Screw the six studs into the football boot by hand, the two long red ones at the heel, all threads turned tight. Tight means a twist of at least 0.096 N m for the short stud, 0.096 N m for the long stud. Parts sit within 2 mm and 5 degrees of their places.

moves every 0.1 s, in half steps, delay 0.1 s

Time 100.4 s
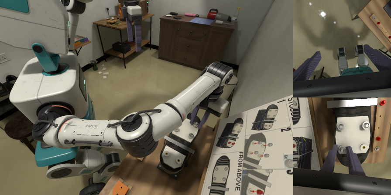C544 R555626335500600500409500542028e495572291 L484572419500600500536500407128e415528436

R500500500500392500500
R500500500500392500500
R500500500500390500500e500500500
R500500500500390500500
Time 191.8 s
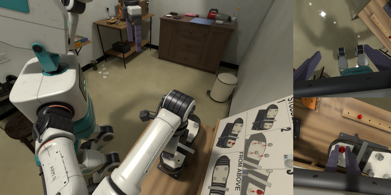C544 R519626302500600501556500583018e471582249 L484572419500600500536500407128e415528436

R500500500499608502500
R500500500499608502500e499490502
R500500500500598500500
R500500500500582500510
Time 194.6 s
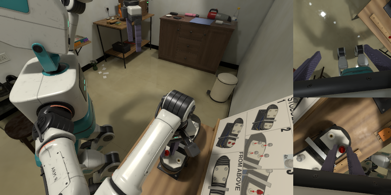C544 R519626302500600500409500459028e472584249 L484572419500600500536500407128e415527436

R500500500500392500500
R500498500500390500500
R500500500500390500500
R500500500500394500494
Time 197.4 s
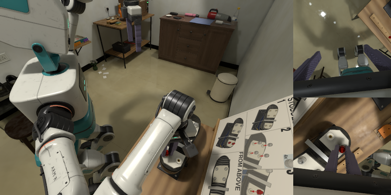C544 R519626303500600500401500517018e472583249 L484572419500600500536500407128e415527436

R501500498500610500500
R500500500497610501500
R500500500499608502500e501492503
R500500500500608500500
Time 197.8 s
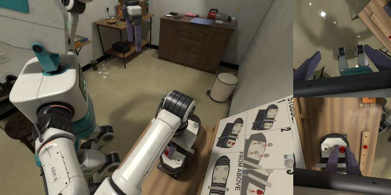C544 R519626302499600500447500585018e472583249 L484572419500600500536500407128e415527436

R498500499500608500500
R498500499500608500500
R500500500500610500500
R500500500500610500500e499490502
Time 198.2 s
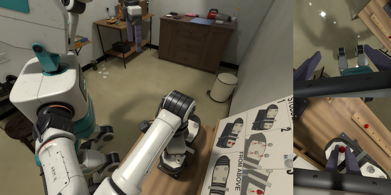C544 R519626302500600501527499596018e471583249 L484572419500600500536500407128e415528436

R500500500499608502500
R500500500499608502500
R500500500499608502500
R500500500498606499500
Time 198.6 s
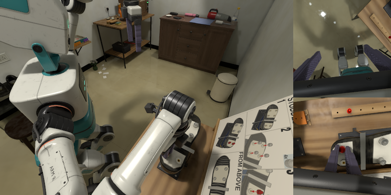C544 R519626302500600501585500553018e471582249 L484572419500600500536500407128e415527436

R500500500498598499500
R500500500499582502510
R500500500500548500500
R500500500500516500500
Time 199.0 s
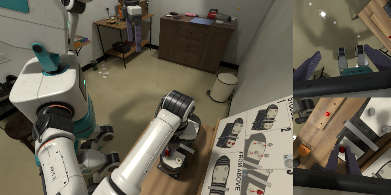C544 R519626302500600500599500489018e471582249 L484572419500600500536500407128e415527436

hold
hold
hold
R500500500500494500500e499492502
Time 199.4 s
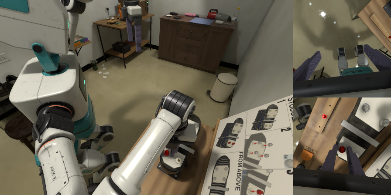C544 R519626302500600500599500486028e471582249 L484572419500600500536500407128e415527436

R500500500500464500500
R500498500500432500500
R500500500500410500500
R500500500500396500500
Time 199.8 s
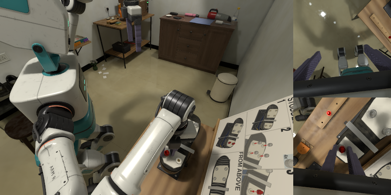C544 R519626302500600500598500522028e471582249 L484572419500600500536500407128e415528436

R500500500500392500500
R500500500500392500500e498498499
R500500500500392500500
R500500500502392501500
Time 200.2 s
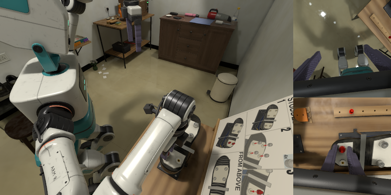C544 R519626302500600500550500587028e472582249 L484572419500600500536500407128e415528436

R500500500502392501500
R500500500501392498500
R500500500501390498500e498498499
R500502500500390500500
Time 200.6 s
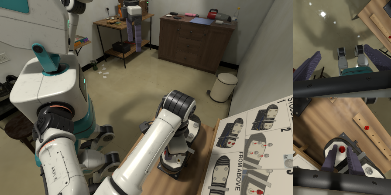C544 R519626302500600500459500591028e472583249 L484572419500600500536500407128e415528436

R500500500500392500500
R500500500500392500500
R500500500500392500500
R500500500500392500500e498496499
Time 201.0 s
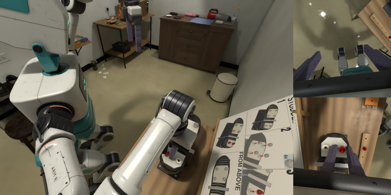C544 R519626302500600500408500540028e472584249 L484572419500600500536500407128e415528436

R500500500500392500500
R500498500500392500500
R500500500500390500500
R500500500502390501500
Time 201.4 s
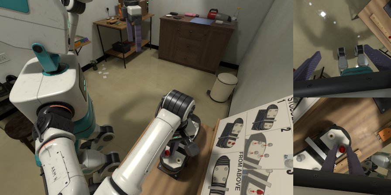C544 R519626302500600500414500450028e472584249 L484572419500600500536500407128e415528436

R500500500500392500500
R500500500500392500500e500498500
R500500500500392500500
R500500500500394500494
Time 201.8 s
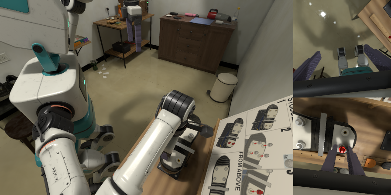C544 R519626302500600500480500402028e472584249 L484572419500600500536500407128e415527436

R500502500500402500500
R500500500500418500500
R500500500500452500500
R500500500
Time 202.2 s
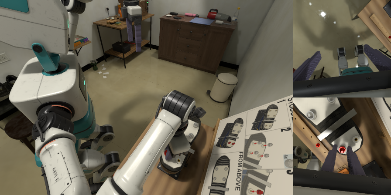C544 R519626302500600500536500407022e472585250 L484572419500600500536500407128e415527436

hold
R500500500500500500491
hold
hold
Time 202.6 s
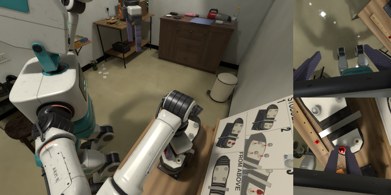C544 R519626302500600500538500408018e472585250 L484572419500600500536500407128e415527436

R500500500500502500492
R500500500500500500492
R500500500500500500500
hold
R500500500500506500500
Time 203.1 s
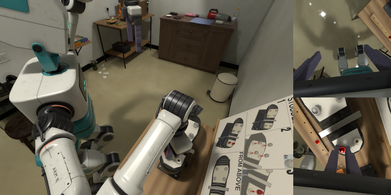C544 R519626302500600500538500408018e472585250 L484572419500600500536500407128e415527436

R500500500500532500500e496494498
R500500500500562500500
R500500500500586500500
R500500500500600500500
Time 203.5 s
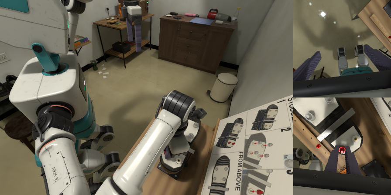C544 R519626302500600500505500400018e472584249 L484572419500600500536500407128e415527436

R500500500500606500500
R500500500499606502500e499490502
R500500500499606502500
R500500500500608500500
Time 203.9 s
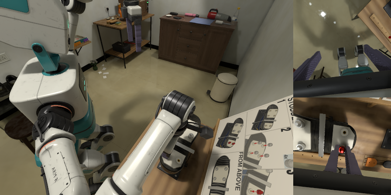C544 R519626302500600500431500427018e472583249 L484572419500600500536500407128e415528436

R500500500500608500500
R500500500500606500500
R500500500500606500500
R500500500499608502500
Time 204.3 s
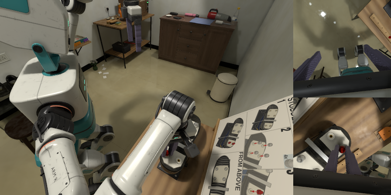C544 R519626302500600501400500501018e472584249 L484572419500600500536500407128e415528436

R500500500499608502500e501492503
R500500500500608500500
R500500500500606500500
R500500500500606500500
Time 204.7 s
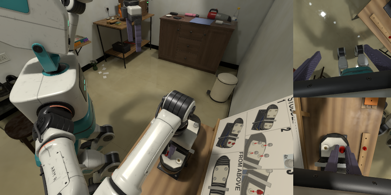C544 R519626302500600500433500574018e472583249 L484572419500600500536500407128e415528436

R500500500500608500500
R500500500499608502500e501492503
R500500500499606502500
R500500500500606500500
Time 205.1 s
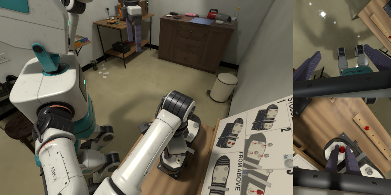C544 R519626302500600500519500598018e471582249 L484572419500600500536500407128e415528436

R500500500498608499500
R500500500497606501500
R500500500500600500500e496494498
R500500500500594500500
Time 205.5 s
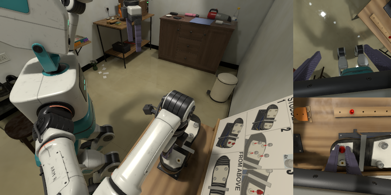C544 R519626302500600500578500562018e471582249 L484572419500600500536500407128e415528436

R500500500500584500500
R500500500499574502500
R500500500499564502500
R500500500500554500500
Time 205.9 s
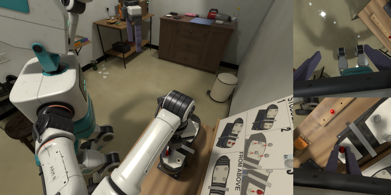C544 R519626302500600500600500500018e471582249 L484572419500600500536500407128e415528436

R500500500500532500500
hold
R500500500500502500500
hold
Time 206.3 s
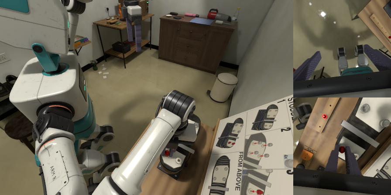C544 R519626302500600500599500487018e471582249 L484572419500600500536500407128e415528436

R500500500500500500517
hold
hold
hold
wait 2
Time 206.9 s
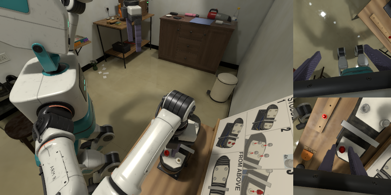C544 R519626302500600500599500487035e471582249 L484572419500600500536500407128e415528436

R500498500500496500500
R500496500500476500500
R500490500500452500500e499490502
R500482500500428500500
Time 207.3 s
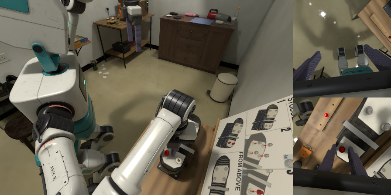C544 R519625302500600500600500506035e471581249 L484572419500600500536500407128e415528436

R500474500500410500500
R499470502500402500500
R497466505500400500500
R489468512500398500500
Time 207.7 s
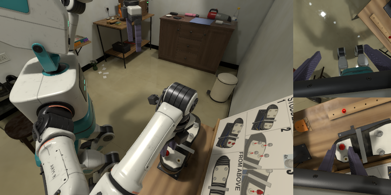C544 R519618303500600500563500577035e473579251 L484572419500600500536500407128e415528436

R483474520500398500500e504488506
R476484530500400500500e504488506
R469492538500400500500e507492508
R467500542502400501500e507494508
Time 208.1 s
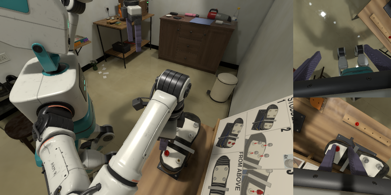C544 R513615311500600500490500600035e474577253 L484572419500600500536500407128e415527436

R466506544502400501500
R464512544500400500500
R465520543500400500500
R470530536502400501500
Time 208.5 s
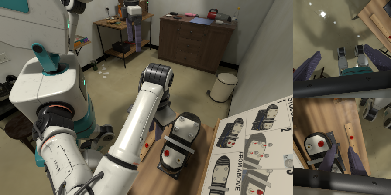C544 R506617319501600499430501571035e477577255 L484572419500600500536500407128e415527436

R475540532502402501500
R479546528502402501500e505510503
R485550521501400503500e505510503
R488554514500400500500e504518500
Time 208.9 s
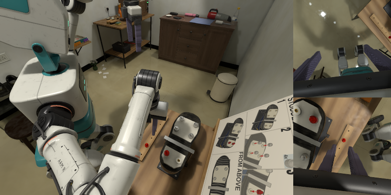C544 R501627325500600500400500502035e478579256 L484572419500600500536500407128e415527436

R493556510500400500500e504522497
R495556504502400501500e499524493
R497556501502402501500e497522492
R500552500500420500500
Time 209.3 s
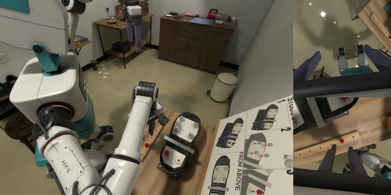C544 R500640327500600500426500432035e479584255 L484572419500600500536500407128e415527436

R500546500500440500500
R500538500500468500500
R500530500500490500500
R500520500
